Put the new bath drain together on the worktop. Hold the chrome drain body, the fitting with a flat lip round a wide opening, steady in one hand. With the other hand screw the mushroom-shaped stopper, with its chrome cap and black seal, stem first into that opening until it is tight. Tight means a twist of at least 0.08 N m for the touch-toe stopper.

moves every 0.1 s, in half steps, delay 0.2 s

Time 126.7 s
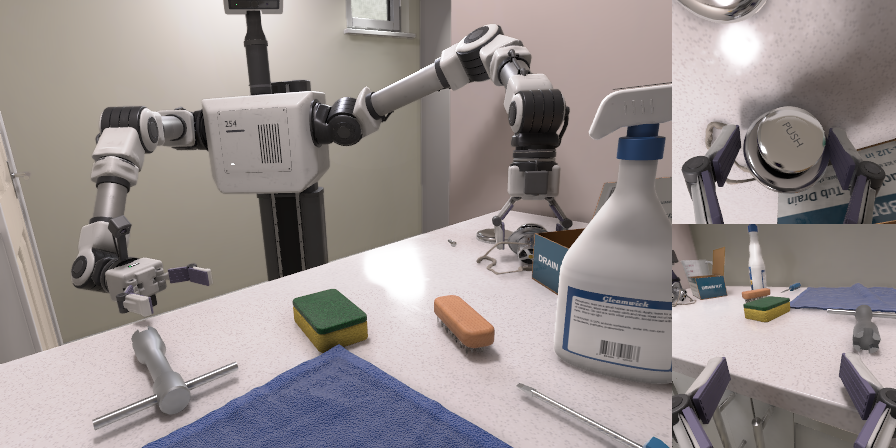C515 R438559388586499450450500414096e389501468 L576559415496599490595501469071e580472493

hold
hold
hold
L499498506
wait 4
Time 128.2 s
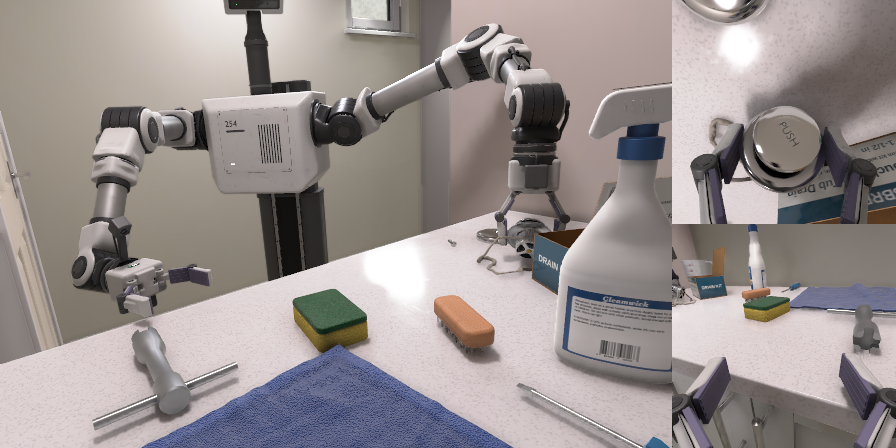C515 R438559388586499450450500414096e389501468 L576555415499600492594498466071e578469492

L499480503517524478500
L502482506517524478500
L502480506515526479500
L500480504515526479500
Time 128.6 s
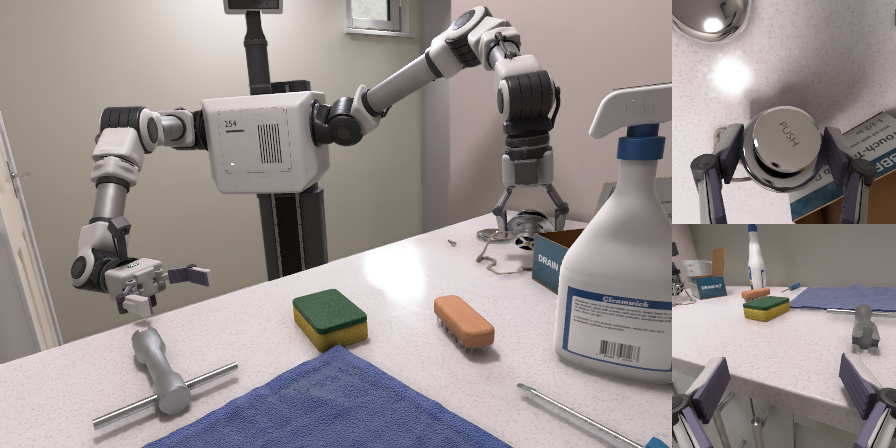C515 R438559387586499450450500414096e389501468 L576552415514599503586489450071e570463485

L500480504517524478500
L502482506518524479500
L506484506518524479500
L510486508517524478500
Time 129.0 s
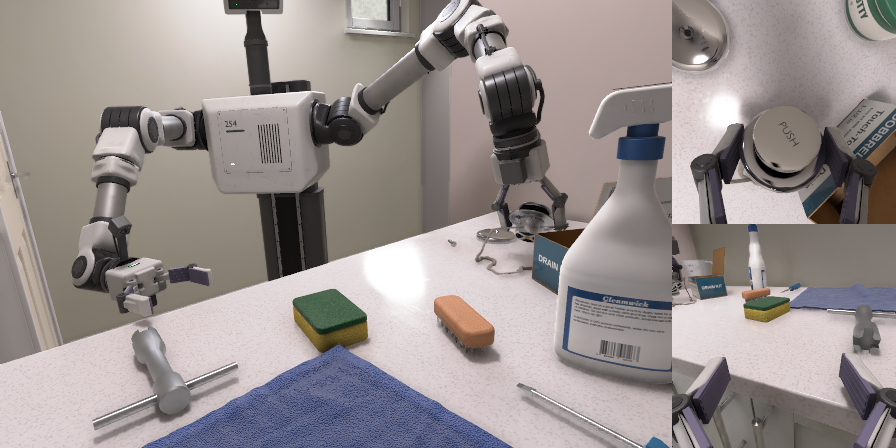C515 R438559388586499450450500414096e389501469 L577548415531594511572484433071e562459479

L511490510517526478500
L514496510515526479500
L514500510515524479500
L513502509517524478500
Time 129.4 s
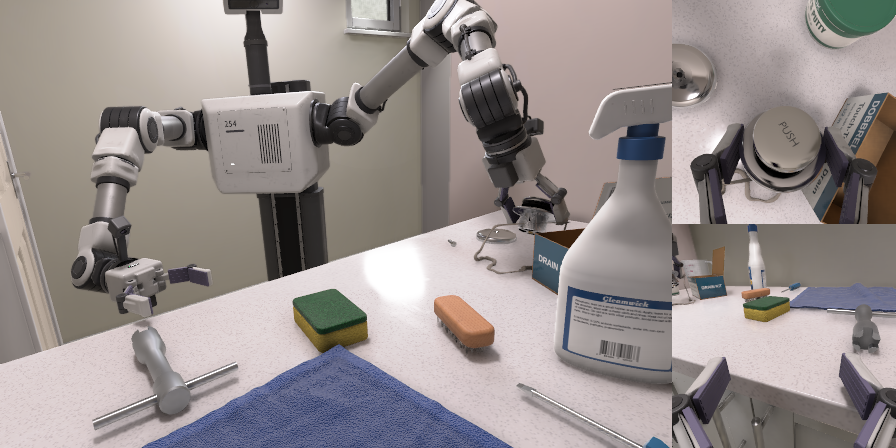C515 R438559388586499450450500414096e389501469 L579547416546588514557483420071e559458477

L509504506517524478500
L506508506517524478500
L505508504517526478500
L503508505516526480500
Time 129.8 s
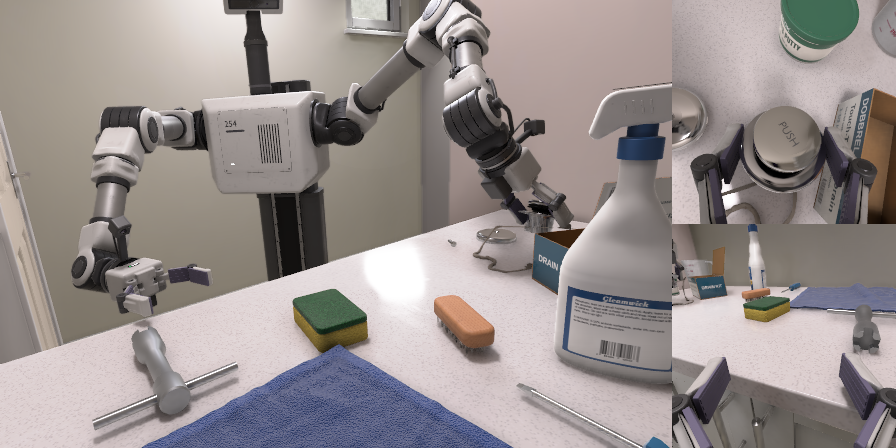C515 R438559388586499450450500414096e389501469 L582548417564575514536486408071e555459472

L500510504516524480500
L499510503515524479500
L499510503513522480500
L499512503511518484500
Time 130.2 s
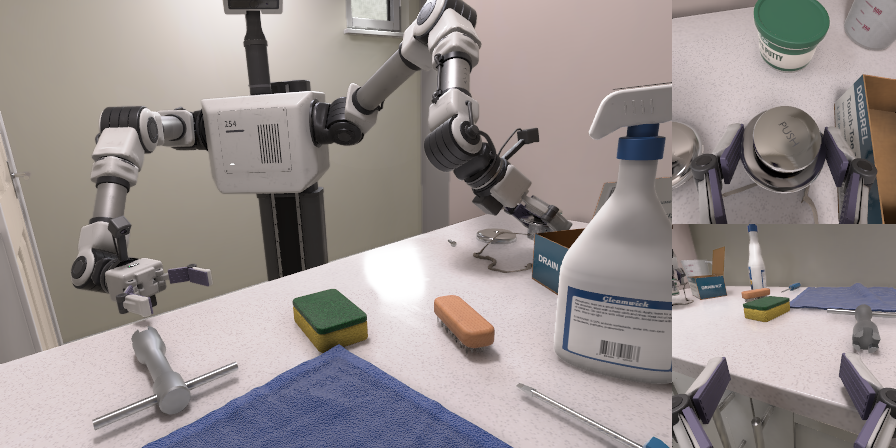C515 R438559388586499450450500414096e389501469 L583551418577563509517494402071e551461468

L499516503508510490500
L499520503
L499518503
L498514504
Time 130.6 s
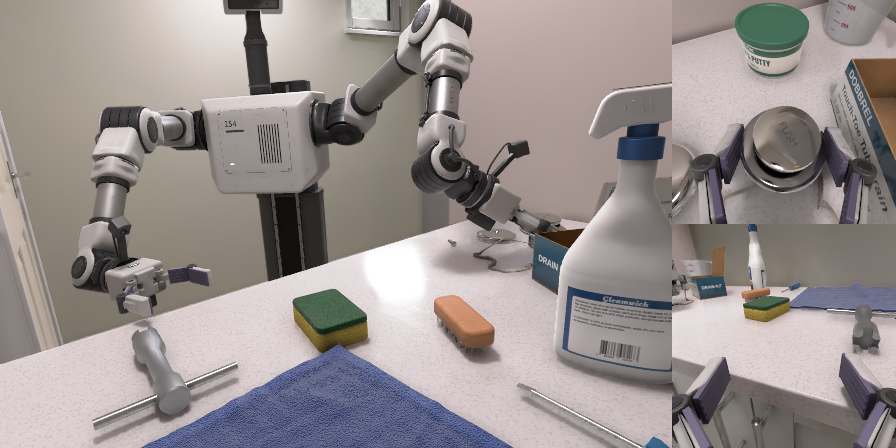C515 R438559388586499450450500414096e389501469 L584555418584554504505500400071e549465464

L498506504
hold
hold
hold
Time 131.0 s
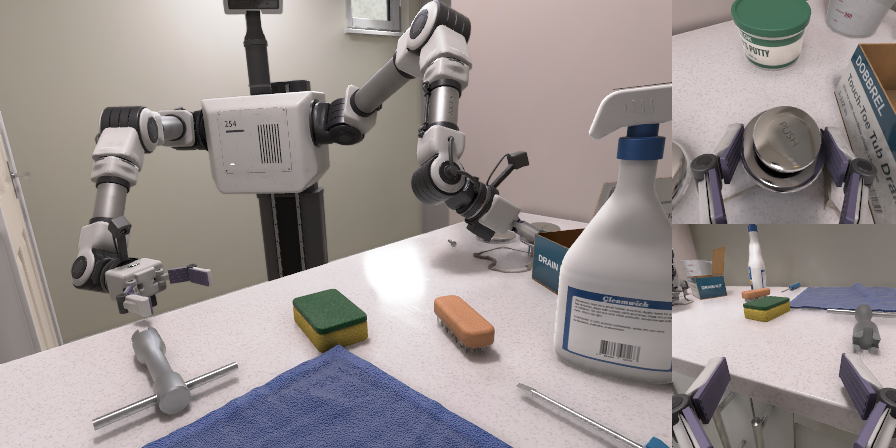C515 R438559388586499450450500414096e389501469 L584558418584554504505500400071e548466463

hold
hold
L498496501
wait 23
L498496504500500500517
hold
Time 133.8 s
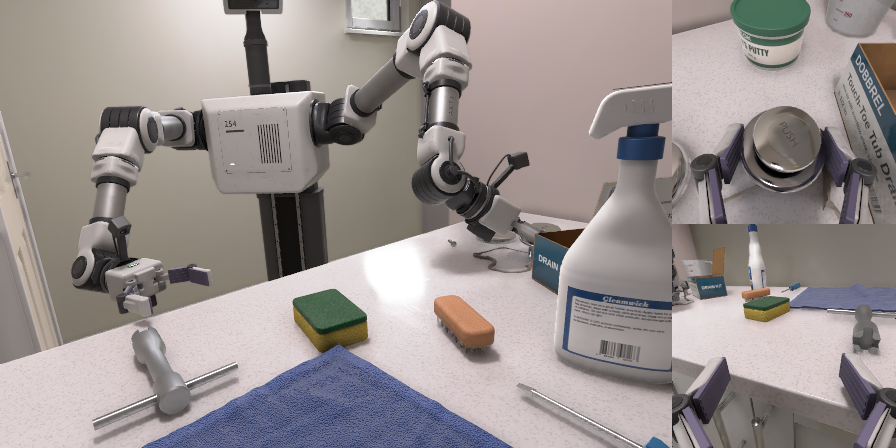C515 R438559388586499450450500414096e389501469 L584558417584554504505500400071e548466463

hold
hold
hold
hold
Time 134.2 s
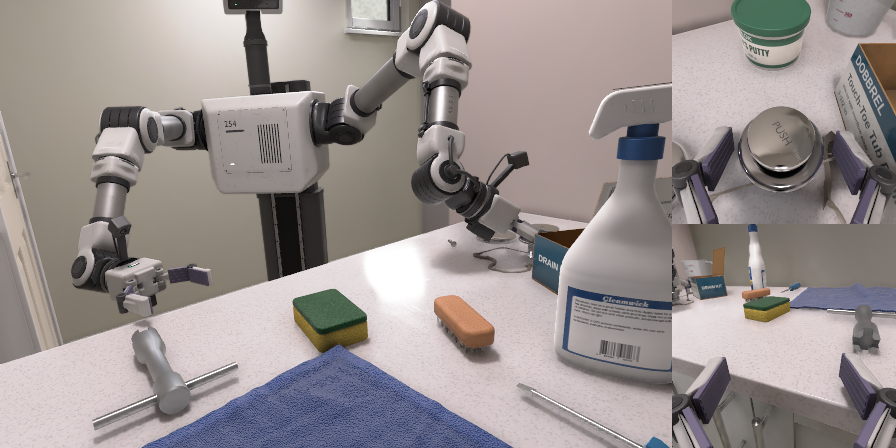C515 R438559388586499450450500414096e389501469 L584558417584554504505500400088e548466463

L491490501
L477474501
L463462502499500503500
L455456500498502508500
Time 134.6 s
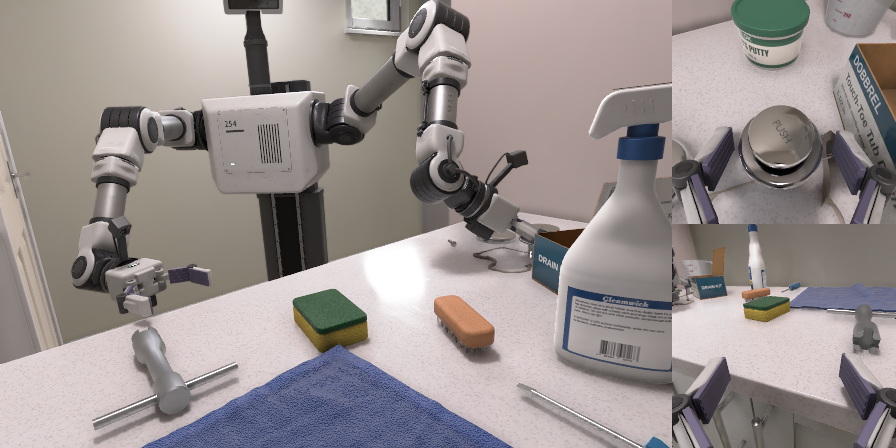C515 R438559388586499450450500414096e389501469 L582556417584554504505500400088e547464463

L453462501499502517500
L454474498499502529500
L455486496500502538500
L454494494500502540500
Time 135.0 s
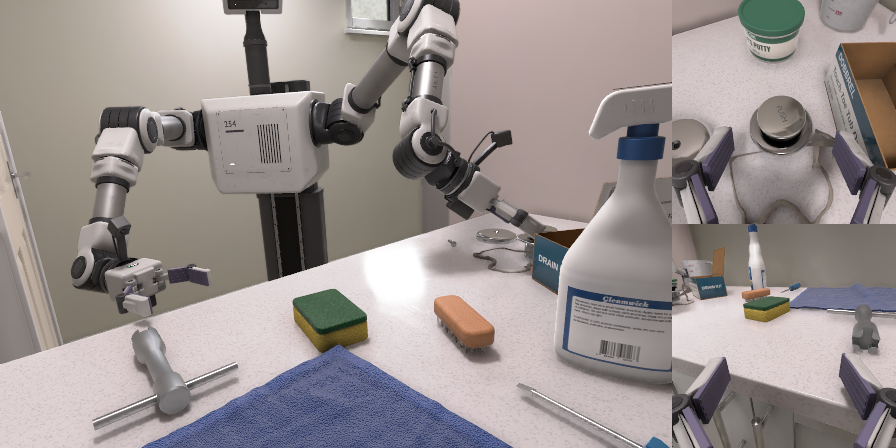C515 R438559388586499450450500414096e389501469 L573549417578562503504500400088e544457466

L452500495499504539460
L451504493499504539460
L450506492500504540460
L451506493500504540461
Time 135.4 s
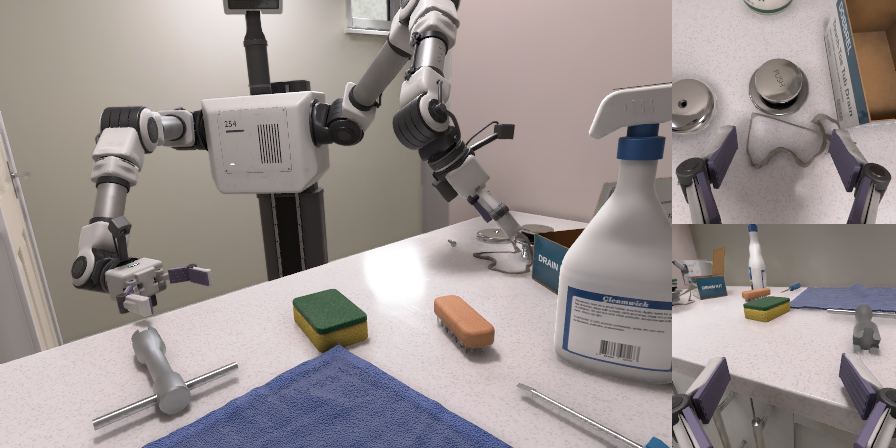C515 R438559388586499450450500414096e389501468 L561549415555584501501501400062e546451472

L449506494500502540500
L449506494500502540500
L454510494497504540500
L460516492497504540500
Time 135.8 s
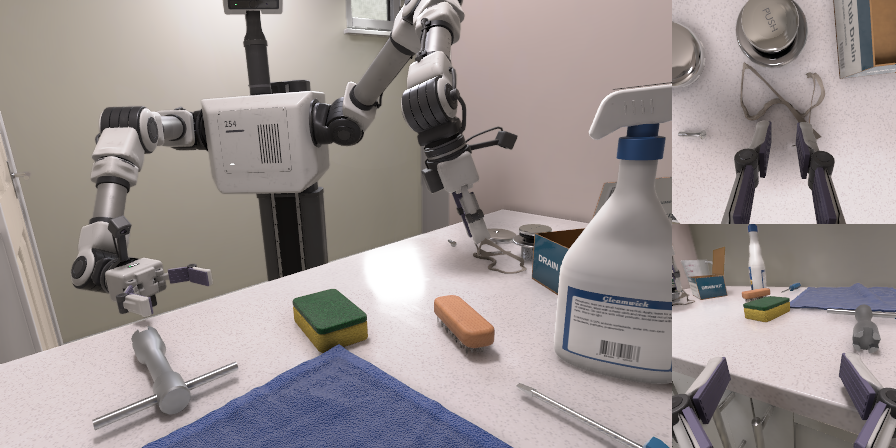C515 R438559388586499450450500414096e389501469 L551550413529596501499501400023e548450475

L473526495498502534500
L494536499499502522500
L508536502500500512500
L511526502
